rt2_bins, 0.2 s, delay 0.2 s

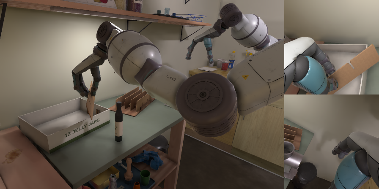R 698 -59 273, 0 0 -100, 100 0 0, 119, tips 21 -14 152, 30 130 154, 6 130 155. L 830 536 147, -5 -9 -100, -59 -80 10, 0, tips 22 -45 153, 30 -65 153, 6 -63 153. Base. Camera 160 853 408, 69 -64 -34, -66 -75 5

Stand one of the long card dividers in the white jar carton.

0 128 128 128 128 128 128 0 128 128 128 128 128 128 128 128 128 135 139 131 137 119 105 255 128 128 128 128 128 128 128 128 128 128 128 128
